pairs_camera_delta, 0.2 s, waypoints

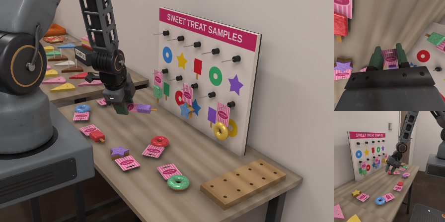R -133 -16 1129, 15 66 74, 27 -75 61, 33. Camera 571, 3 -90 -43

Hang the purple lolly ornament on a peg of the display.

position x=+41 y=-3 z=-25 rotation rx=+15.7 ry=+18.9 rz=+10.1 grip=-4
